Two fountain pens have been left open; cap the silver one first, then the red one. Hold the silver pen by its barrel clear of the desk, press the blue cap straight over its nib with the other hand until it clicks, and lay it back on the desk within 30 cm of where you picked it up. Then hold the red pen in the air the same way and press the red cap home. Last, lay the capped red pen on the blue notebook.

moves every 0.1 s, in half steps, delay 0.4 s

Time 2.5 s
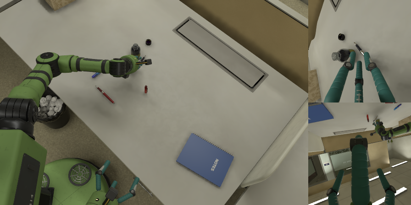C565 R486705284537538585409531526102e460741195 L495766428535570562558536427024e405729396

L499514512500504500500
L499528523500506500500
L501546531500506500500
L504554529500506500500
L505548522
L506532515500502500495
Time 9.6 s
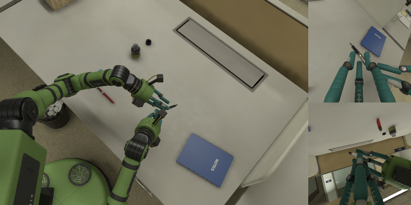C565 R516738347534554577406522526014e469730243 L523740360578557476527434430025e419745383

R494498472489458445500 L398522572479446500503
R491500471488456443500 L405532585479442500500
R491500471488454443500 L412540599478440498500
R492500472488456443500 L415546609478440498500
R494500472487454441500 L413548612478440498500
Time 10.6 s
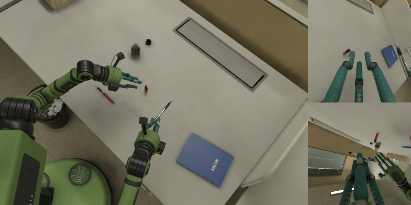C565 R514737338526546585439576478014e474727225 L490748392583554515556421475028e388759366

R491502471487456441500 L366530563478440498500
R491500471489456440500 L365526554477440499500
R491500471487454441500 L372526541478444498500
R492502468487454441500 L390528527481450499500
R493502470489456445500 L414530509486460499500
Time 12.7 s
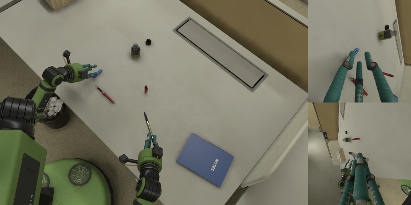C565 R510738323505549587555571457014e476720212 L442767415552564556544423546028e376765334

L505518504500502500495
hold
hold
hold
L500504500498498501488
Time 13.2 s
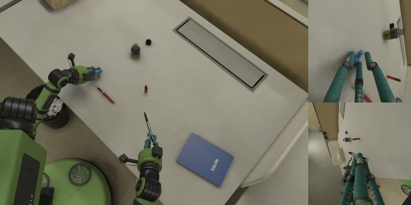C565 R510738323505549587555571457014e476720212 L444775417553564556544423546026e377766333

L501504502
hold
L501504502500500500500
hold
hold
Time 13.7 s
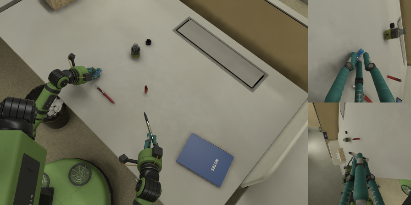C565 R510738323505549587555571457014e476720212 L444775417553564556544423547020e377766333

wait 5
L501494502
L504482503500502500500
L511470503502508499500
L520458503505516497500
L533456494508530498500
L545454483512544498500
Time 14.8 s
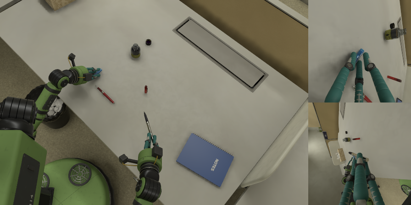C565 R510738323505549587555571457014e476720212 L444775417553564556544423546020e377766333

L555454464517556498500
L563456448520566494500
L565454436521570493500
L566454428521572493500e464468551
L566454424521572493500
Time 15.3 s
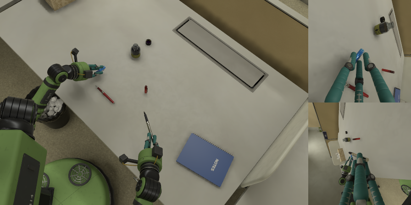C565 R510738323505549587555571457014e476720212 L451766415565560547552420531020e374764342

L565454422521572493500
L564456425521572493500
L564460429520572496500
L564464437520572496500
L565464438520572496500
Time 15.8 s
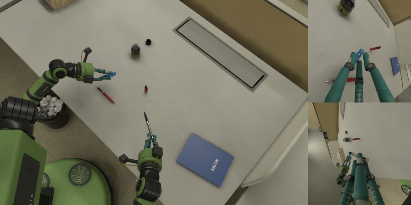C565 R510738323505549587555571457014e476720212 L464757401583552518554416491020e368758352

L563464439521572493500
L563464439521572493505
L561464440521572493500
L561464440522572495500
L561464440522570495500
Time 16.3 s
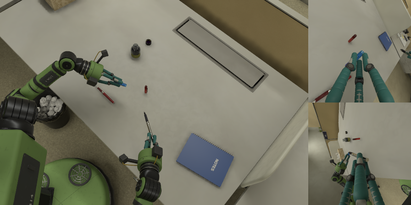C565 R510738323505549587555571456014e476720212 L477749387585549481537419455015e373752369

L561466440520568496500
L557468440518564495500
L550472441516556496500
L539480445512542496500
L530486450510528497500
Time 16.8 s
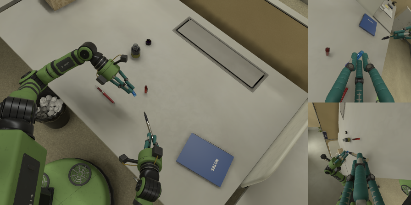C565 R510738323505549587555571456014e476720212 L490742375569552449504427432015e390742386

L520492460
L512496471
hold
hold
hold
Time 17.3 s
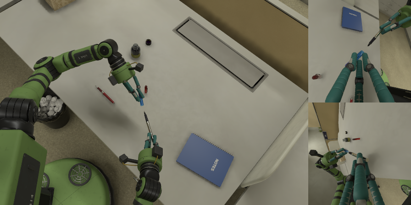C565 R510738323505549587555571457014e476720212 L498737364552556436481434428015e404733394

hold
L500500496499498503500
L502500490497496506500
L503500485495494507500
L505498479
L506498477497496504500
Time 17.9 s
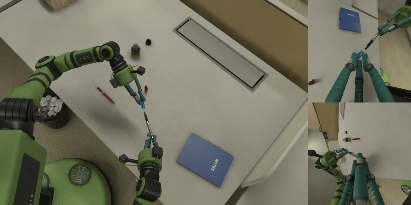C565 R510738323505549587555571457014e476720212 L499737362553556436481434428015e405733394

L506498474
L508500473
L509500475
L508500477
L504498482
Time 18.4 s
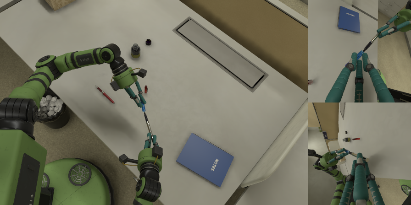C565 R510738323505549587555571457014e476720212 L500737357552556436486431429015e405732394

hold
L502500495
hold
hold
hold
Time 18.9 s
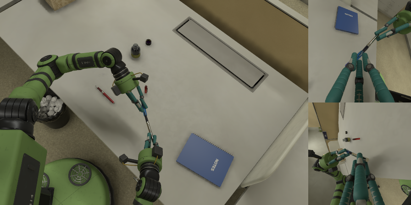C565 R510738323505549587555571457014e476720212 L501737353552556436486431429015e407732395

hold
R500500500500500500490 L500500496500500500490
L503500489e507506496
L507500478
L507498471
L508498468
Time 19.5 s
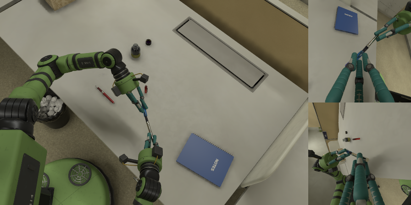C565 R510738323505549587555571457014e476720212 L501737353552556436486431429015e407732394

L509498470
L509500470
L508500468
L508500473
L506500477
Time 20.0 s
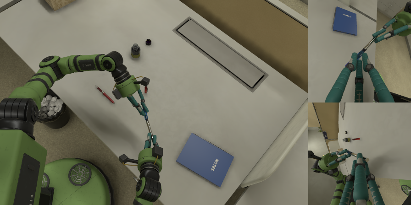C565 R510738323505549587555571456013e476720211 L502737349552557436487432428014e409732394

hold
L499500489
L498500496
L496500500
hold
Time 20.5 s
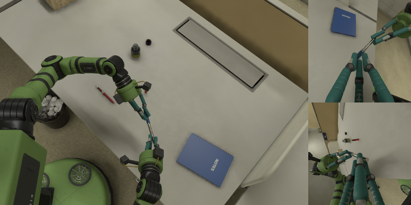C565 R511738321506550586555571455013e476720210 L504737345553557437487432427014e411732394

L499502498
hold
hold
hold
hold
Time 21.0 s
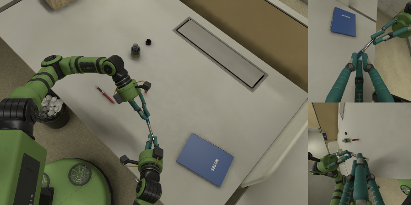C565 R511738322506550586555570455013e476720211 L503737345553557437487432428014e410732394

R495498507501498502505 L497500504497502499506
L495500512
L494500514
R497500504 L497500511500500500500
hold
hold
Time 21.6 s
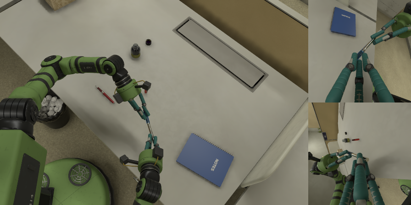C565 R511738322505550586555571456014e476720211 L503737346552556436487431428015e410732394

hold
hold
hold
L499500503500500500516
hold
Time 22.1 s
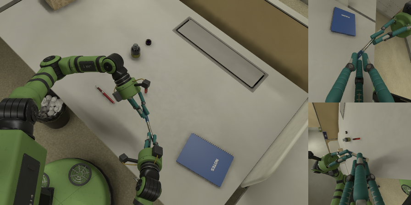C565 R510738323505549587555571456014e476720212 L503737347552556435486431429015e409732394

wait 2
L498494501
L490484503
R495504507501502502500 L476476510501498502500
R488514520499506507500 L456472524498494505500
R474528545499512514500 L433486545494488510497
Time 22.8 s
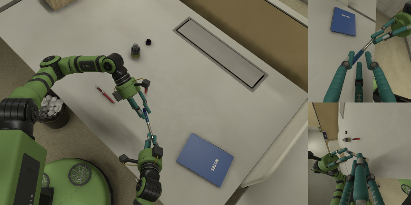C565 R510738323505550587555571456014e476720212 L503737347552556435486431429031e409732394

R462546573497518524500 L415508566488482516500
R450562597497524533500 L403534586486476521500
R440572613496528539500 L397550596484474525500
R437576620497530540500 L395556601485472526500
R436574622498530542500e466540615 L394560602483472527500
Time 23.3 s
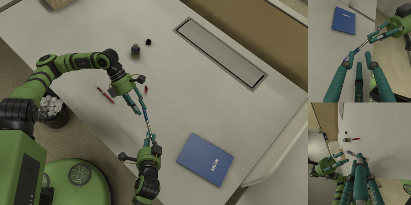C565 R508740327505550586550573454014e476721216 L495733352553557437491430430028e401734394

R438576617498530542500 L392560603485470526497
R441578611497528540500 L392562603483470527500
R450578593496524531500 L394562599485472526500
R463578567497518524500 L398562598485472526500
R478572539499512514500 L413566583487476523500
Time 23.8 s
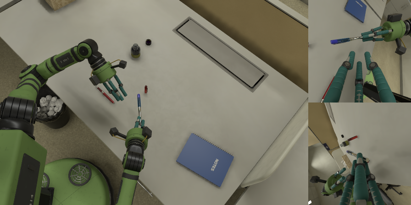C565 R496755350507554584519582446014e472728237 L475742371555559441516423439027e382741385

R492560518 L434572560489480517500
R498544505 L463570533493488513500
R500528500 L486562512
L501544502
R500506500
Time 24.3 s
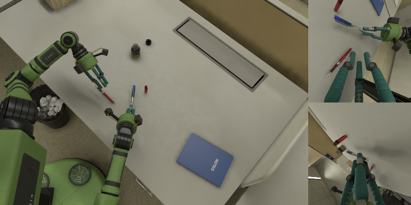C565 R488771366508557582495582443014e463733252 L454755391556562445540422453025e371742379

L502510499
L500502500500498500500
hold
hold
R500500500500500500510 L503508496
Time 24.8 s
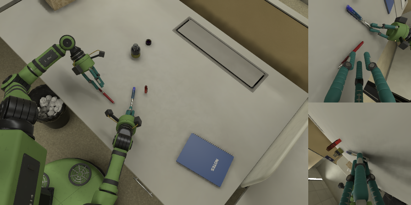C565 R488775366508557582494582444014e462735253 L452765394556563446545422456025e370743377

R500500500500500500509 L505520493
R500496500 L510536488
R502492499 L512546484
R501480497 L512548484
R501468497 L511542487
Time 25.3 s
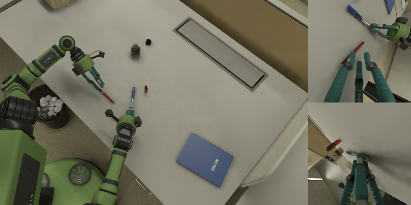C565 R488775366508557582494582444022e462735253 L452766393556563446546422456025e370744376

R499458494 L509530491
R500458491 L504518495500500500494
R499462489
R500472491 L502506499
R500482496
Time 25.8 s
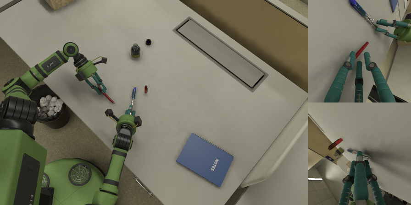C565 R488772366508557582494582444023e463733252 L454774390556563446545422457025e371746374

L502504499500500500491
hold
hold
L502502499
hold
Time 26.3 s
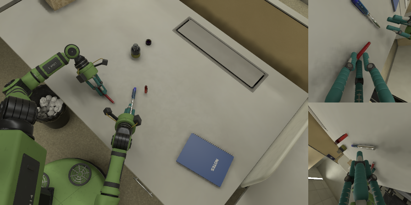C565 R487765364508557582494582444023e466732249 L454775390556563446545422456016e371747374

L502502499500500500504
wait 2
R503492494499498498500 L500492500e504504498
R507478487499494494503 L504482498
R515456474501490488500 L511462492502504499500
R521436464500484484500 L523444483503508494500
R526418452503478480500 L545430469509514486500
R531404443503474476500e538458444 L565422456512520480500
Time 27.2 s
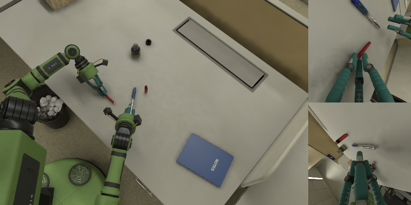C565 R488765364508557582495582443023e466731249 L454775390556563446545422456014e372747373

R534394436503472476500e537454442 L584422441515528476500
R536392436502470474500 L598424432517532473500
R534392436502470474500 L605426428518534470500
R532400442502472474500 L608428426519534467500
R531422452502476478500 L610426426519536467500
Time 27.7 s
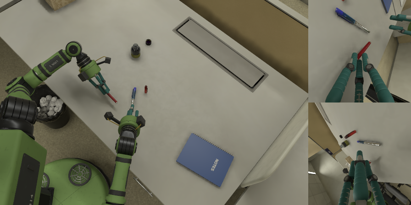C565 R492750355505555583512582445026e473724239 L462763385556561445536422449014e376746378

R530448466502480483500 L607428425519536467500
R525482482501486488500 L599434431516532471500
R519506497501492493500 L586442440515528474500e587474526
R512518505 L567456455511520478500
R506520508 L548468470508514485500
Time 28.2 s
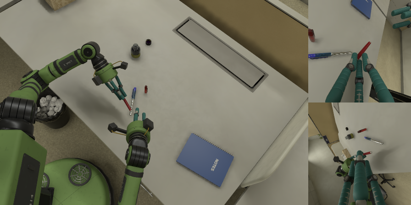C565 R499730343498554584537579450026e478715230 L483748370554557438505425434014e394743386

R504514507 L527484483504508491500
R502508504 L512492493
hold
hold
hold
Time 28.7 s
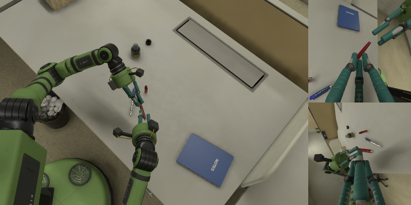C565 R502731342496554584543577453026e478716231 L499738359552555435482432429014e407738390

R503508501
R506516503499498498500
R508528507
R510530510501498497500
R507528510
R506518506502500499483
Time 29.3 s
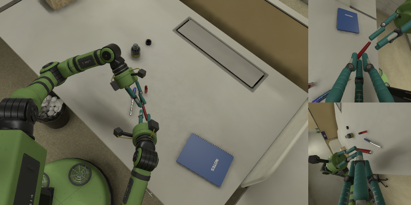C565 R503732343497554584542577452026e477716232 L499737359552555434480433429014e408738391

R504512503
R501506502500500500500
R501504502
hold
hold
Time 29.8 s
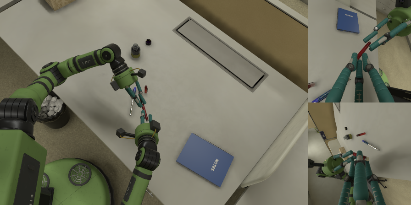C565 R504737344496554584544577453015e476718234 L499737359552555434480433429014e408738390

R500502500500500500504
hold
hold
hold
hold
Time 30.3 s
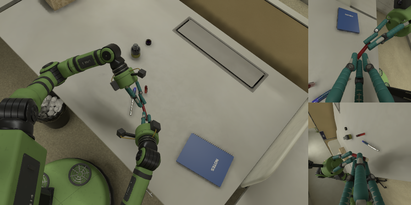C565 R504738344496554584544577453014e476719234 L499738359552555435480433428014e408738391

L500500500500500500510
hold
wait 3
L500500500
L497496499
L492488502
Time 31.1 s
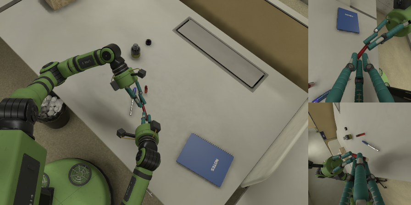C565 R504738344496554584544577453014e476719234 L499737359552555435480433428023e408738391

R503498496 L485480506504502498503
R505498488499504498500 L477474512509502495500
R512498471499508498500 L474478519519504490504
R519500451500514496500 L472486528533506485500
R527500431502518495500 L475502538546510480500
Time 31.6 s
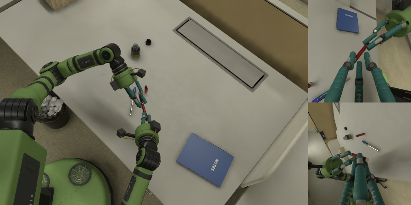C565 R505738344496554584544577453014e476719234 L499736359552555435480433428025e407738391

R534502416501522493500 L479516545555512475500
R539500407501524493500 L483528550560514472504
R540500401500524491500 L486534550564514471500
R540500401501526493500 L487534552565512470500
R541500399500526491500 L487534552565512470503
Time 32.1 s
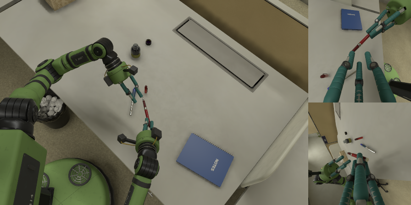C565 R509738334506553584541575449014e477719223 L493734365556563446470454416029e403736392

R541500399501526493500 L485532553565512470505
R541500399500526491500 L485534553565512472500
R542500400501526493500 L485532553565512472500
R542500400500526491500 L484532551565512472500
R540500404501526493500 L486532550565514470504
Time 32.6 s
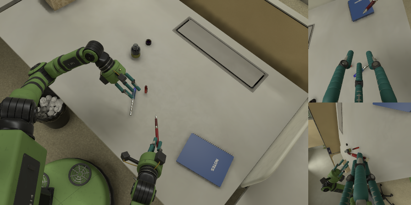C565 R517738314525552582536573442014e475720204 L491741376566569470457503410038e394740389

R535502413499524494500 L486532550564514471500
R528500429500520496500 L491536548560512472500
R522500448500514496500 L500542543553510476500
R514500467 L513552534540506481500
L522558524527504488500
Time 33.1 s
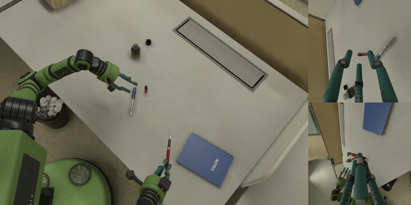C565 R525738294542550576529572436014e469721189 L488747386579561493455551427042e382746380

L525554514517502493500
R502500499 L524544507
L517530502
hold
L504506500
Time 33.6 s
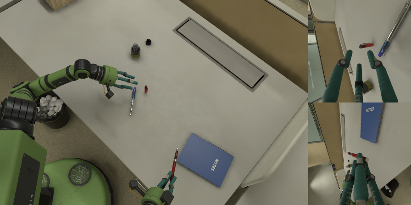C565 R528738286547550573526571435014e466721185 L490757393586551505459574446042e377751372

hold
hold
L500500500
L502502499
L512508496
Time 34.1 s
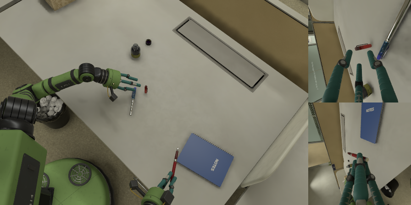C565 R528738286547550573526571435014e466721185 L493761393586550506460575448042e379752371

L526518493
L542532494
L552542495
L553542497
L545538499
L532526501
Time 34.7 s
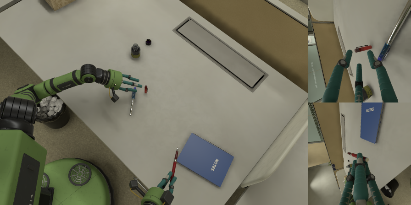C565 R528738286547550573526571435014e466721185 L496764392586550506460575447042e382754371

L519516501
L510508502
hold
hold
L499500498500500500460
